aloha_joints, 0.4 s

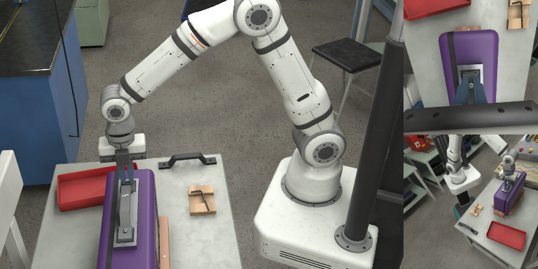R joints -30 22 108 0 51 -89, 486 245 977, -1 0 -100, -87 -49 1, 9. Torso joints 479. Base. Camera -68 1035 1793, 32 -74 -59, -92 -39 -2
[-0.522, 0.381, 1.879, 0.000, 0.890, -1.562, 0.08, 0.479, 0.000, 0.000, 0.000]

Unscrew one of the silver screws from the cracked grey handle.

[-0.529, 0.392, 1.865, -0.004, 0.891, -2.466, 0.00, 0.479, 0.000, 0.000, -0.001]
